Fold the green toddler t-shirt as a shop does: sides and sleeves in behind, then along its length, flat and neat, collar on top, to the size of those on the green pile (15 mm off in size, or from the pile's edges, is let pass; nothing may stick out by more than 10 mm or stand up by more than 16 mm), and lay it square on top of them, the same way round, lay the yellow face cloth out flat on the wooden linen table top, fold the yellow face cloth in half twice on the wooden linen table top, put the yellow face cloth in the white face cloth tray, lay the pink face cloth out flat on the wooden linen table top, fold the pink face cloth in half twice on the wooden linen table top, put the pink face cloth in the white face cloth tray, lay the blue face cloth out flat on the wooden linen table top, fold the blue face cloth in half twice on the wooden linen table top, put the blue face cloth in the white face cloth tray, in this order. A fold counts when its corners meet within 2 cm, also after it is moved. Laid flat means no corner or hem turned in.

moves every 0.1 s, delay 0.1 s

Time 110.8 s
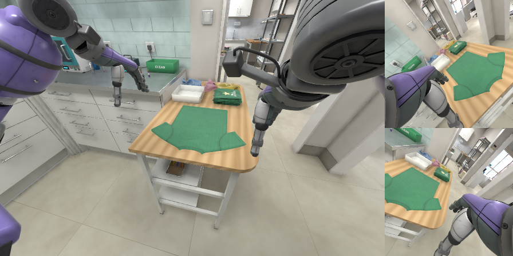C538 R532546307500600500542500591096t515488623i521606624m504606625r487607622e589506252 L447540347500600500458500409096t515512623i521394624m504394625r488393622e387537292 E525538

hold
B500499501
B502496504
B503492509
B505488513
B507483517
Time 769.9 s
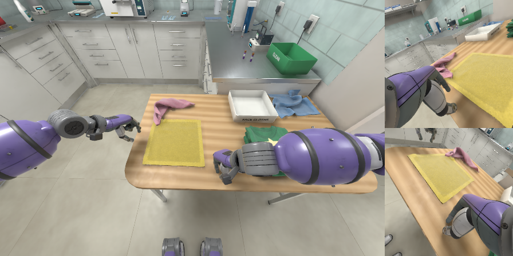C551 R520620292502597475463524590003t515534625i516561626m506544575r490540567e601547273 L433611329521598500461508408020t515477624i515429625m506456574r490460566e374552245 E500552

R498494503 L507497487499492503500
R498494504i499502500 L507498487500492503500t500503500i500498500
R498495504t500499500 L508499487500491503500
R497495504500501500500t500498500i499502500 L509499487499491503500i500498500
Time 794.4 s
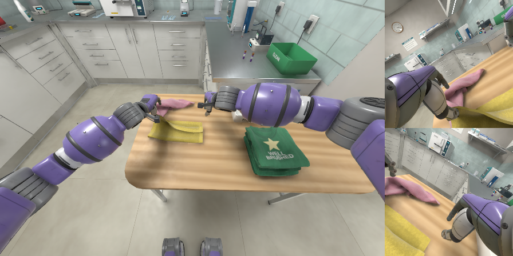C551 R511606363488598514494485599014t515526624i516567626m506544574r490540566e582547291 L454607365509591540494541409037t515489624i515418626m506456574r490460566e400577265 E500552

R505498498499499501500t500499500 L517508495e508506501
R505498498t500499500i500502500 L517507495
R505499498499499500500 L516507495
R505499498499499501500t500498500i500502500 L516506494
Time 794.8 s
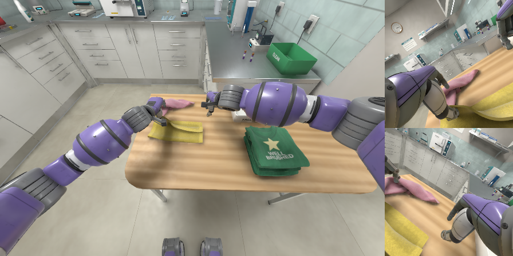C551 R513606362487598513493486599016t515525624i515569626m506544574r490540566e583546290 L460610364510591540494541409037t515489624i515418626m506456574r490460566e403579266 E500552

R506498498498499501500 L517505493
R505498498 L517505493
R506498498499499500500t500499500 L517504494
R506499498499498500500t500499500i500501500 L518504495
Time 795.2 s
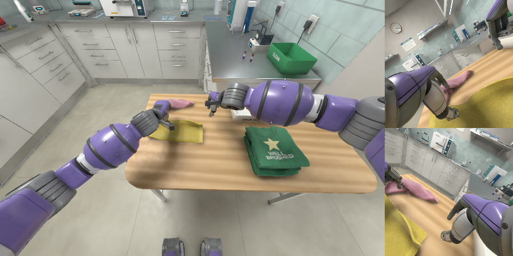C551 R515605361486598511492488599019t515523624i515571626m506544574r490540566e585545289 L466612361509591540494541409037t515489624i515418626m506456574r490460566e407582265 E500552

R506498498499498501500 L518502496
R505498498499499501500t500498500i500502500 L518502497
R505498498499499501500 L517501498
R505498498t500498500 L517501498
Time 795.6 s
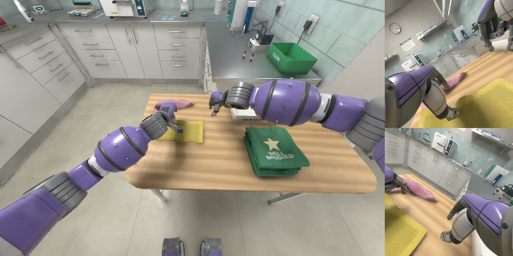C551 R518604360485598509490489599021t515522624i515572626m506544574r490540566e588544287 L475614359510591540494540409037t515489624i515418626m506456574r490460566e414586266 E500552

R505498498499499500500e504494499 L518501498e511503505
R505499498499499500500i499501500 L518501499
R506499499498499501500t500499500 L517501500
R506499498i500502500 L517500500
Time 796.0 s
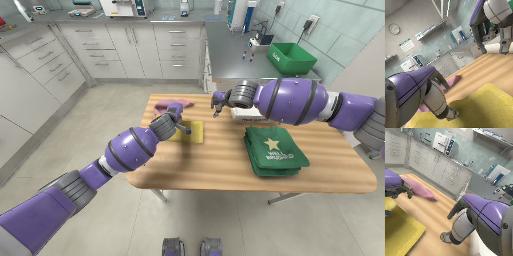C551 R520603359484598508489490599023t515520624i515573626m506544574r490540566e590542287 L481614359509591540494541409037t515489624i515418626m506456574r490460566e417587267 E500552

R505498499499499501500t500499500 L516500499
R504498498t500498500 L516500499501501500500
R504498499499499500500 L514500500
R504499498499499500500i500501500 L514500500500500500500
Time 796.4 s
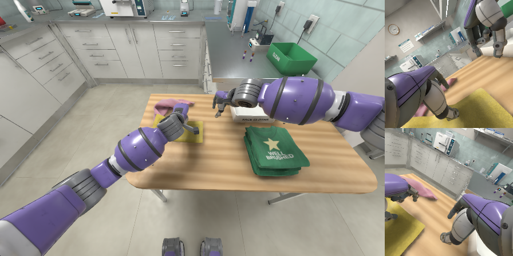C551 R522603359483598506488491599024t515519624i515575626m506544574r490540566e591542285 L487614358510591540493541409037t515489624i515418626m506456574r490460566e423588269 E500552

R504499499 L512500501
R504499498499499501500 L513500501
R503498499 L511500501
R503499499t501499500i500501500 L511500501
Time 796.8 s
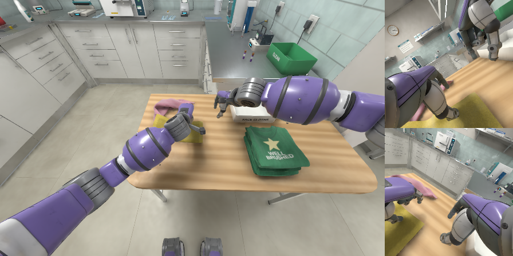C551 R523602358482598505487493599026t515518624i515575626m506544574r490540566e593541284 L493614359509591540493541409037t515489624i515418626m506456574r490460566e427589270 E500552

R503499499 L509500501
R503500499499499500500t500499500 L508500500
L504500500
hold
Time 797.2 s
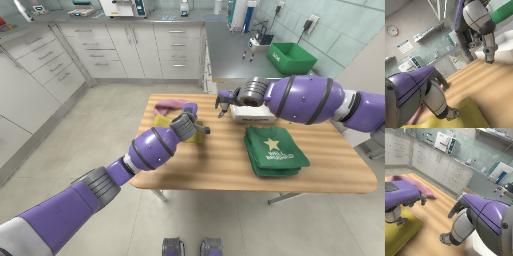C551 R524602358482598504486493599027t515518624i515576626m506544574r490540566e594540284 L497614359510591540493541409037t515489624i515418626m506456574r490460566e431589271 E500552

hold
hold
L498498498499503501500
L497496497498506501500t500501500i500499500e486493505
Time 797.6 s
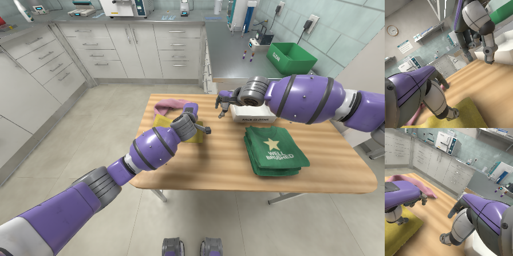C551 R525602358482598504485494599027t515517624i515576626m506544574r490540566e594540284 L497614359510591540493541409037t515489624i515418626m506456574r490460566e431589271 E500552

L495495496497509501500
L494494495497510502500i500499500
L493493494497512502500
L493493494496513502500t500501500i500499500
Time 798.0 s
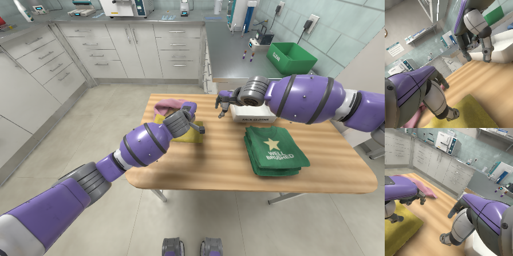C551 R525602357482598504485494599027t515517624i515576626m506544574r490540566e594540284 L495612357512593535481537409038t515489624i515417626m506456574r490460566e425586273 E500552

L492493494495513502500
L492493494495514502500t500501500i500499500
L492494494495515503500i500499500
L491495494495516503500t500501500i500499500
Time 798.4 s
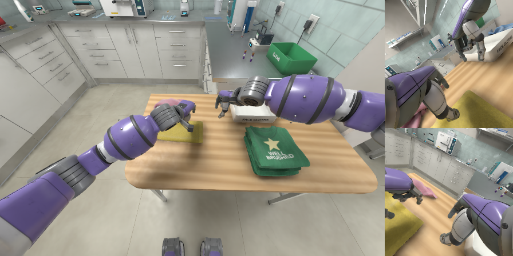C551 R525602357482598504485494599027t515517624i515576626m506544574r490540566e594540284 L492609354515595526460530413039t515490624i515416626m506456574r490460566e414578276 E500552

L491495494495517503500i500499500
L491497495495517503500t500502500i500499500
L491498496495517503500i500499500
L491499496496517503500i500498500
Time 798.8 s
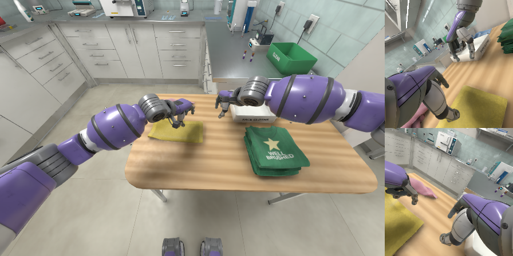C551 R525602357482598504485494599027t515517624i515576626m506544574r490540566e594540284 L489608351515597517442523422041t515491624i515415626m506456574r490460566e408571278 E500552

L491499496497518504500i500499500
L491501496498518504500t499501500i500499500
L492501496498518504500e495483508
L491502497498519504500t500501500i500499500
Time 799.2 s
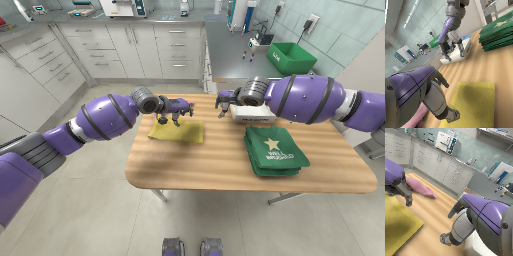C551 R525602357482598504485494599027t515517624i515576626m506544574r490540566e594540284 L485608349513599510423517438043t515493624i515414626m506456574r490460566e404564281 E500552

L492502497498518504500
L492503497498518504500t500501500i500498500
L493504497499518504500t500501500i500499500
L493504498499517504500t500502500i500499500
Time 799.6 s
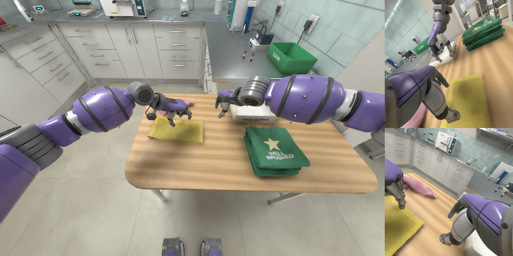C551 R525602357482598504485494599027t515517624i515576626m506544574r490540566e594540284 L481608348510599505409511459044t515493624i515413626m506456574r490460566e404560284 E500552

L493505498499516504500t500501500
L494504498499515504500t500501500i500499500
L494505498499514503500
L494505499499513503500t500501500
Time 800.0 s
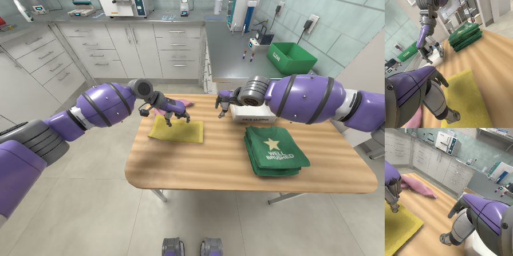C551 R525602357482598504485494599027t515517624i515576626m506544574r490540566e594540284 L478610347505600502402505481046t515495624i515412626m506456574r490460566e407559286 E500552

L495506500499512503500
L495506500500511503500i500499500
L496505500500510503500
L497504500499508502500
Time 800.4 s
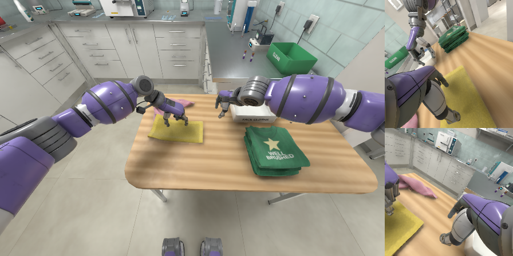C551 R525602357482598504485494599027t515517624i515576626m506544574r490540566e594540284 L476613347502600501400502498047t515495624i515411626m506456574r490460566e411559288 E500552

L498502500499505501500
hold
hold
hold
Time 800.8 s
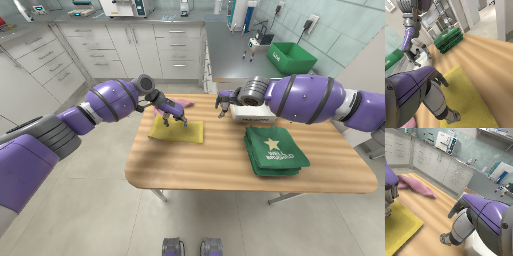C551 R525602357482598504485494599027t515517624i515576626m506544574r490540566e594540284 L475614347500600500400500504047t515495624i515411626m506456574r490460566e413559290 E500552

L500505500
L500509500
L500511500
L500509501
L500510500501500501500
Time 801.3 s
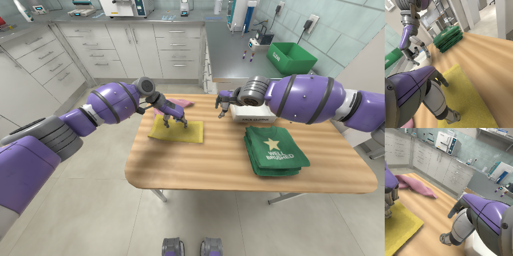C551 R525602357482598504485494599027t515517624i515576626m506544574r490540566e594540284 L475616347500600500400500504047t515495624i515411626m506456574r490460566e413560289 E500552

L500510500
hold
L500502500
hold
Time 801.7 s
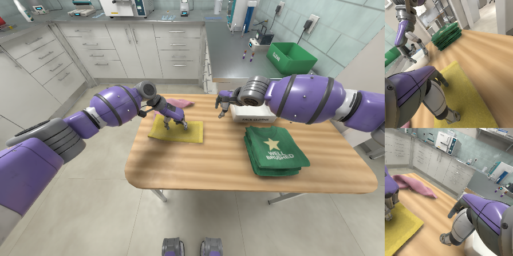C551 R525602357482598504485494599027t515517624i515576626m506544574r490540566e594540284 L475620347499600500400499504047t515495624i515411626m506456574r490460566e414561289 E500552

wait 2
L500502500
L500503500
L500503500
L500503500
